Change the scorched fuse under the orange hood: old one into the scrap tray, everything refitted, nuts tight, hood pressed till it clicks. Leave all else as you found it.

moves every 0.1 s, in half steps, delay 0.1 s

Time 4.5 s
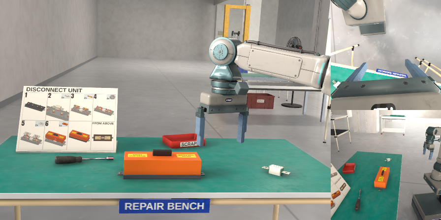C511 R543567478500600501408500461110e614531431

hold
R500496500
R500488500e500488500
R500476500e500474500
R500464500e500462500
R500454500e500458500
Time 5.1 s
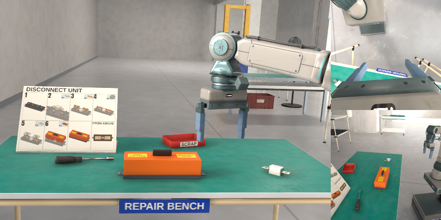C511 R543564478500600501408500461110e614528432

R500446500e499456502
R500448500e499456502
R500454500e500456500
R500458500e500456500
R500456500e500456500
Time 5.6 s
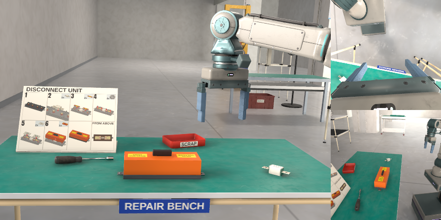C511 R543551478500600501408500461110e613517432

R500456500e500456500
R502456501e500456500
R502458501e500456500
R500458500e501456498
R500458500e500456500
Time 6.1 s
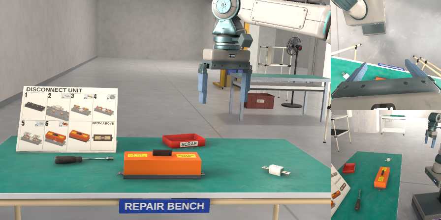C511 R543539478500600501408500461110e613506432

R500456500e500456500
R500454500e500456500
R500456500e500456500
R500462500e501456498
R500472500e503458497
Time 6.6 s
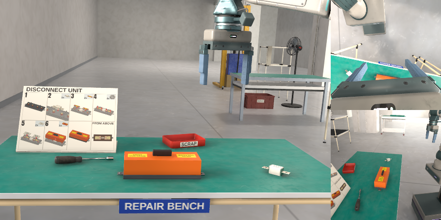C511 R543528478500600501408500461110e613494432

R500482500e503472497
Re501490498
hold
hold
hold
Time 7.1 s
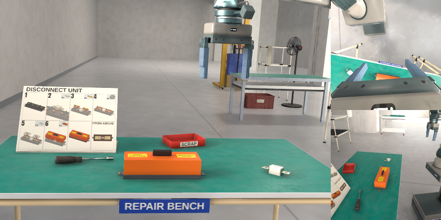C511 R543525478500600501408500461110e614488431

hold
B500500502
B500500508
B500500517
B499500529
R500500497 B499500539
B499500548
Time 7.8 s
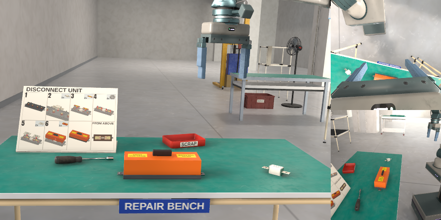C511 R540525474500600501410500457110e613488431

B499500555
B499500562
B499500568
B498500574
B498500579
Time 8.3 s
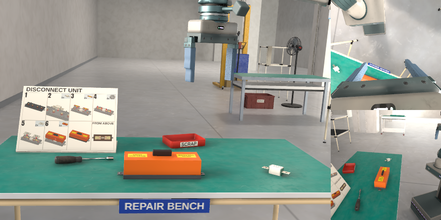C511 R530525455500600501420500439110e610488427

B498500583
B499500585
R500500500 B498500586
B498500585
B498500584
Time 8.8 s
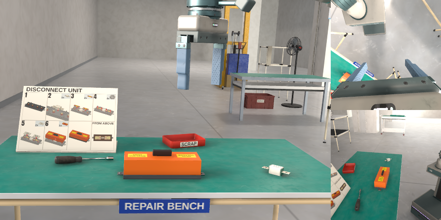C511 R523525424500600501442501419110e608488421

B499500582
B499500578
B498500572
B498500566
B499500559
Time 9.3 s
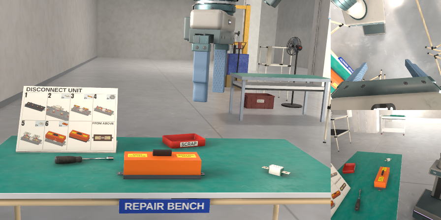C511 R525525394500600501467501406110e607488415

B499500551
B499500542
B499500533
B499500524
R497500503 B500500514
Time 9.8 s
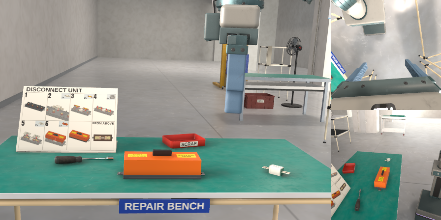C511 R530525376500600501484501401110e607488411

B501500504
B503500494
B506500485
B510500476
R499500502 B514500468
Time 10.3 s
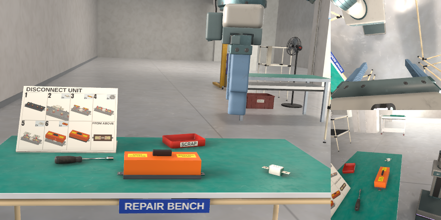C511 R529525375500600501485501401110e606488411

B518499460
R499500502 B521499453
R497500503 B524499447
B528499442
B531498435
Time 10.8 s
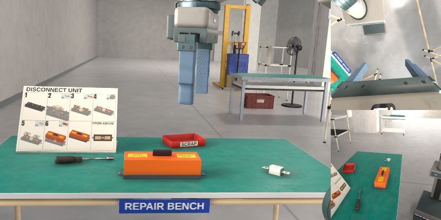C511 R516525392500600501471501404110e597488416

B533498429
B535497425
B537497422
B538497418
R500500503 B539497416
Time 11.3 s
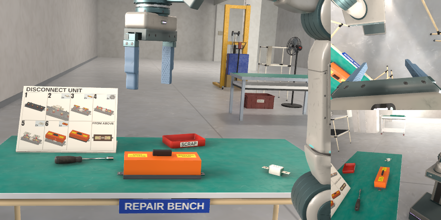C511 R497525426500600501447501415110e582488429

B540496414
B541496413
B541496414
B541496416
B540496417
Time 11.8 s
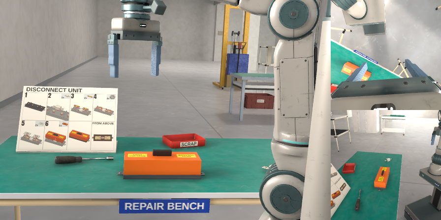C511 R488525472500600501424501435110e569488448

B539497419
B537497422
B536497425
B534497429
B531497436
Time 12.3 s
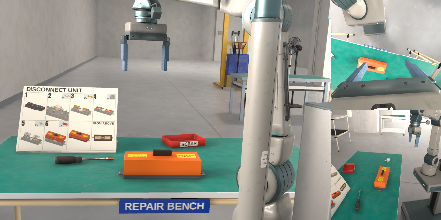C511 R492525516500600501408501461110e563488469

B528498441
B525498448
B522498454
R500500497 B519498460
B516499468
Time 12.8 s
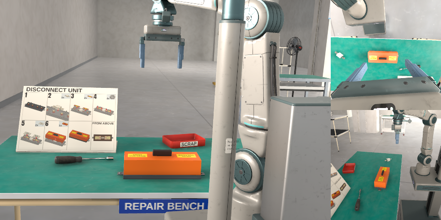C511 R503525546500600500402500481110e562488485

B512499476
B508499483
R498498499 B503499489
hold
hold
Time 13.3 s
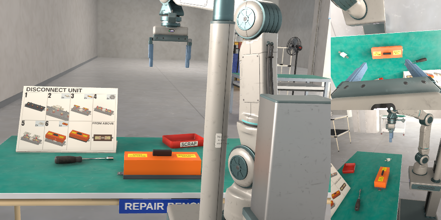C511 R508525557500600500401500489110e563488492

hold
hold
hold
hold
hold
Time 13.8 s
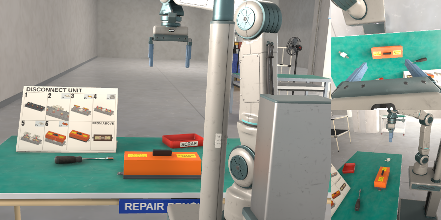C511 R508525556500600500401500489110e563488491

R499522507500484500460 B500500500
R500546513499466502460
R500570521499448502460
R499584526502436501466
R500594528502430501500
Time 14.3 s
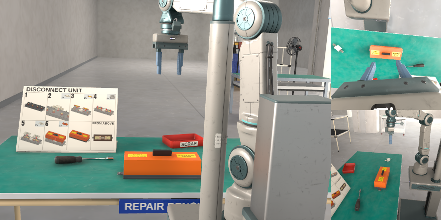C511 R509533559500600500405500468059e563488492

R500598531500428500500
R500598531500426500500
R498596530502426501500
R500596528502428501500
R500596528503428500500
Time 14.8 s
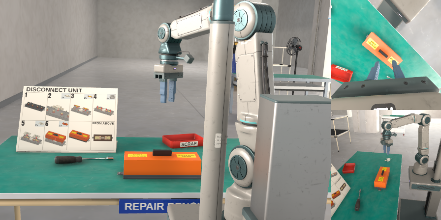C511 R508559567500600500445499417036e560489497

R498592527503432500500
R498582524500438500500
R502564520500450500500
R500548516502464501500
R499530507502480501500
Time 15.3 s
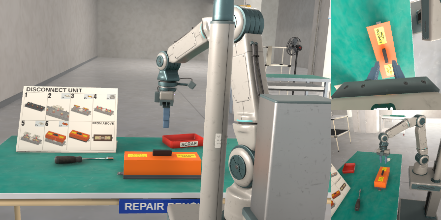C511 R508581573500600499499499400036e555491507

R500518503
R502508501
R501504498
hold
R500500500
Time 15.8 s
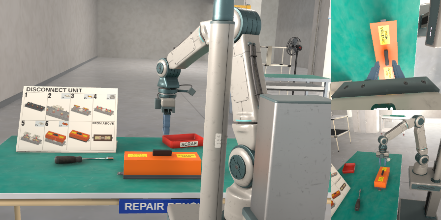C511 R508586574500600500508500400036e554492509

hold
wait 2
R496522499
R491546498
R487568497500498500500
R487576497
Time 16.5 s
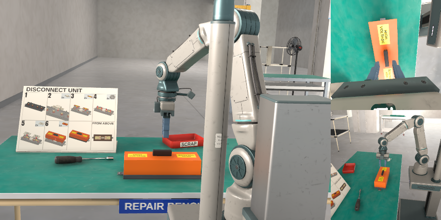C511 R507590574500600500508500400036e553492511

R493570496500498500500
R496554499
R500534500
R500518500
hold
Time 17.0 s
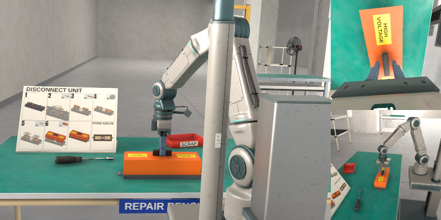C511 R505606574500600500509500400036e549495518

hold
hold
R502500501500500500464
hold
R500500500
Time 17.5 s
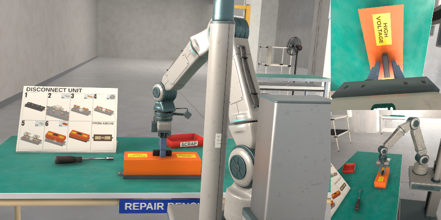C511 R505607574500600500509500400019e548496519

hold
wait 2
R499492502
R499486502
R499478502
R500474500
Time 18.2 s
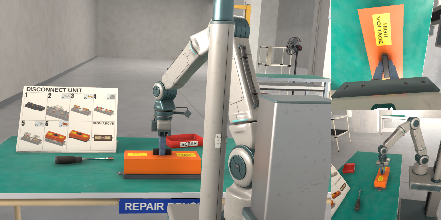C511 R505605574500600500509500400015e549495518

R502460501
R500444506
R498440530
R494448560
R492468587
